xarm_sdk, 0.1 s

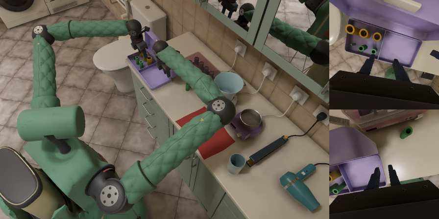R 769 84 933, 16 -5 -99, -31 -95 0, 24. L 768 276 979, 17 -3 -98, -24 -97 -1, 51. Base. Camera 13 -597 1990, 42 40 -81, 65 -76 -3
right.set_servo_cartesian([768.7, 83.9, 933.5, -179.8, -9.4, -18.2])
right.set_gripper_position(185)
left.set_servo_cartesian([768.2, 276.3, 979.0, -179.5, -10.0, -14.3])
left.set_gripper_position(397)
base.move(0.0, 0.0, 0.0)

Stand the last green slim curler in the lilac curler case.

right.set_servo_cartesian([763.5, 20.5, 933.0, -180.3, -9.8, -18.1])
left.set_servo_cartesian([754.8, 214.0, 978.4, -180.2, -10.9, -14.6])
